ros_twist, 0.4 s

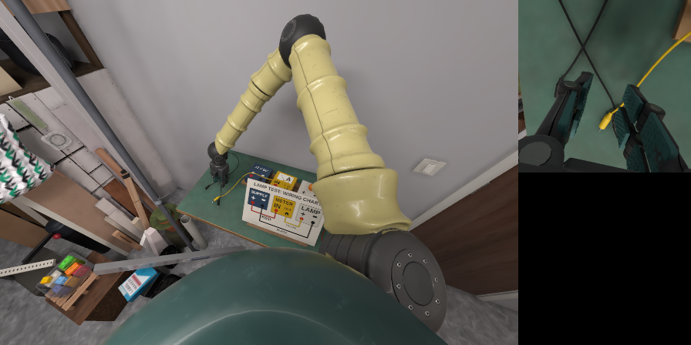R 714 -195 86, 13 5 -99, -91 -39 -14, 39. Base. Head -34 49. Camera 115 -44 815, 55 -36 -75, -55 -83 0

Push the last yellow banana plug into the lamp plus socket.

twist: {linear: {x: -0.082, y: -0.083, z: -0.029}, angular: {x: -0.02, y: 0.03, z: -0.07}}
gripper: {position: 0.039}
cmd_vel: {linear: {x: 0.000, y: 0.000}, angular: {z: 0.000}}
head: {pan: 0.00, tilt: 0.00}
